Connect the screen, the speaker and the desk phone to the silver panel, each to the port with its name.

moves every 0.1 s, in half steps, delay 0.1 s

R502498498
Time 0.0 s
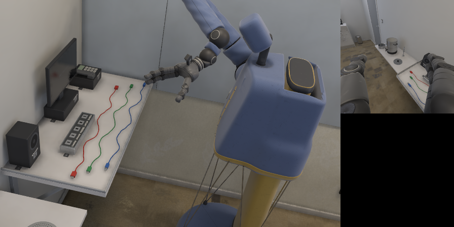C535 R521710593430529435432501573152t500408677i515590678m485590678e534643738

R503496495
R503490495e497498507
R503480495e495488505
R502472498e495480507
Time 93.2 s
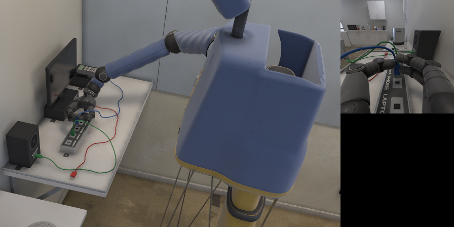C535 R424797642485510402402507516003t500484658i515504659m485515661e538718725

R500504500502506500500
R498510502502512500500
R500514502502514500500t500516490i500488492m500483491
R502514500500510500500t500515492i500489493m500484492
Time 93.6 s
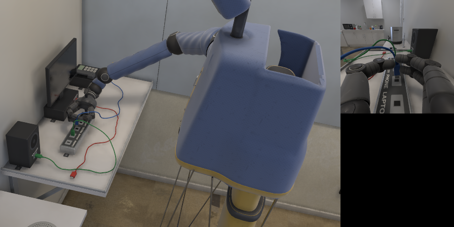C535 R423799643478511403403507522003t500484658i515504659m485515661e543720725

R501514496
R498512492
R500510490
R503510493
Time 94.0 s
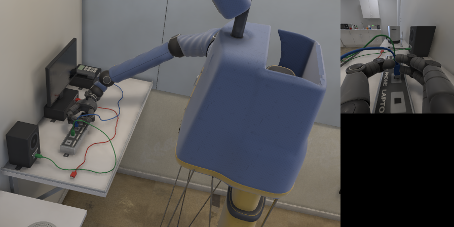C535 R423802642477510403403507524003t500484658i515504660m485515661e543722724

R503518497t500517490i500488492m500483491
R504528499t500519489i500486491m500481490
R504534499t500521487i500484489m500480489
R504540499t500522486m500479488
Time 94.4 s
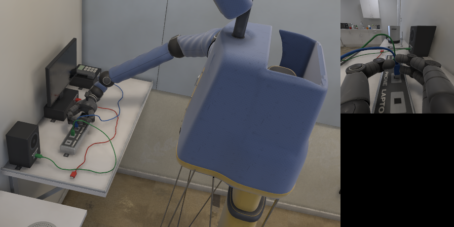C535 R423802642477510403403506524003t500484658i515504660m485515661e542723723

hold
R504540499
R496502501500500500500
hold
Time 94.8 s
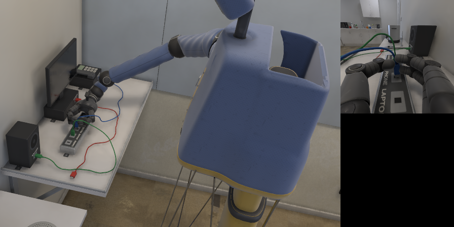C535 R423802643476512404403505524003t500484658i515503659m485515661e542722724

hold
hold
hold
R505504497
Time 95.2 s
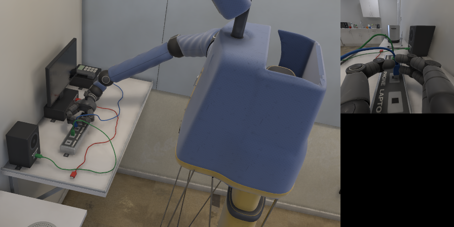C535 R422802643477511403403506524002t500484658i515504659m485514661e542723724

R503502497
R503500497
R503498497
R503496497
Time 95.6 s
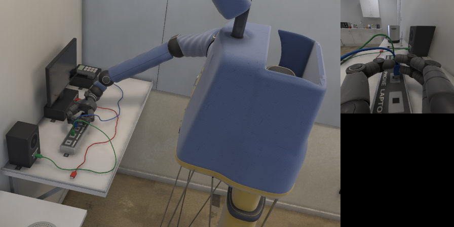C535 R422802643477511403403505524002t500484658i515504659m485514661e543723724

R505488495
R507470494500500498500t500521487
R509462496499502496500t500518490i500487492m500483491
R506472499t500516492i500488493m500485492
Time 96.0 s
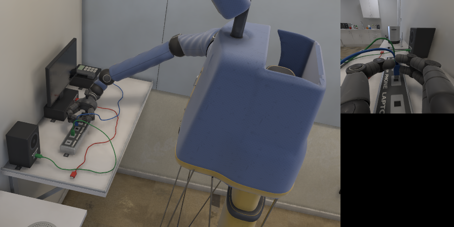C535 R423797642476511404403507525003t500484658i515504660m485515661e546721726

Rt500516491
R499496496m500484491
hold
hold
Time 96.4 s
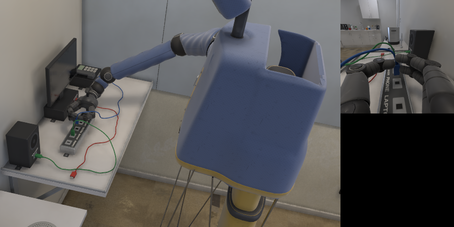C535 R423796642476511404403507525003t500484658i515504660m485515662e546721726

hold
hold
hold
R504496499
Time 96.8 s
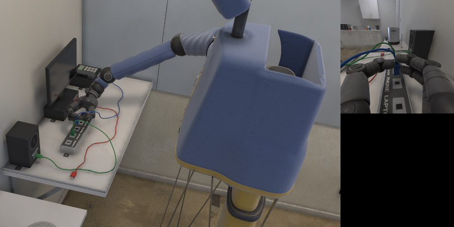C535 R423796642476511404403507525003t500484658i515504660m485515662e546721726

hold
hold
hold
R500508498504502499500
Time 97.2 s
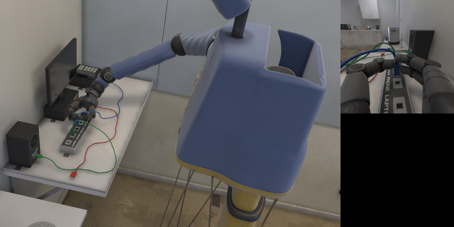C535 R424796643476511404403507525003t500484658i515504660m485515662e547721726

R498516502507506496500
R500518502505506497500
R502516500504504499500
R501514494
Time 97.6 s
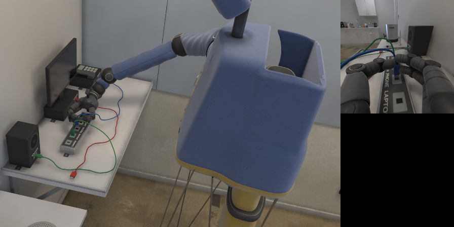C535 R423800643473515405404508528003t500484658i515504660m485515662e548722726

R500512490
R500510492
R501510496
R502514500
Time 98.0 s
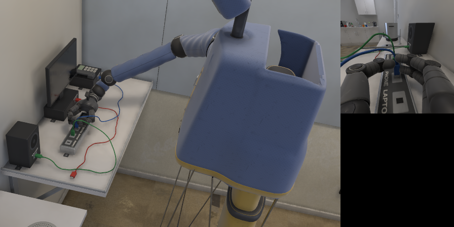C535 R423803642473515405404508528003t500484658i515504660m485515662e547723725

R504524501t500518489i500486491m500482490
R504524499t500520487i500484489m500480488
R504524499t500522485i500483488m500479487
R503518497t500522486
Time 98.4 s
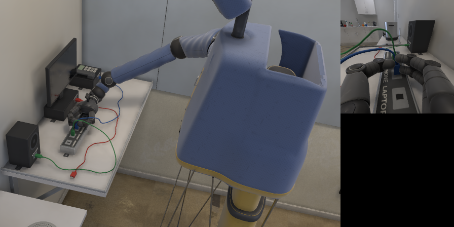C535 R423805643473515405404507529003t500484658i515503659m485515661e546724724

Re489502496
hold
hold
R502510498
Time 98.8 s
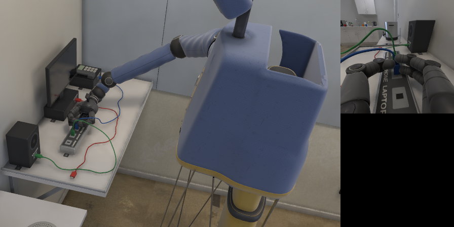C535 R423805643473515405404507529003t500484658i515503659m485515661e545723724

R501502496
R501498496
R501496496
R501494496
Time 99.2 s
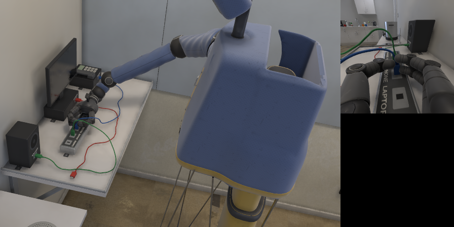C535 R423805643473515405405508529002t500484658i515503659m485515661e546723724

hold
hold
R502504498
R502514498
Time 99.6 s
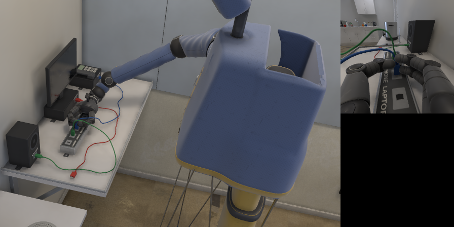C535 R423805642473515405405508529002t500484658i515503659m485515661e546723724

R502516498
hold
R501510496
R501504496
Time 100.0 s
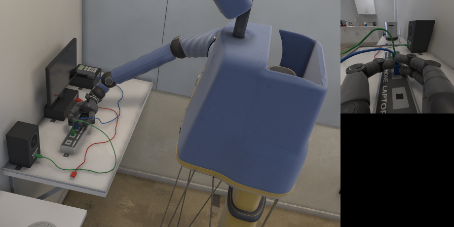C535 R423805643473515405405507529002t500484658i515503659m485515661e545724724

hold
hold
Ri500485490
Rt500515491i500493494m500487491
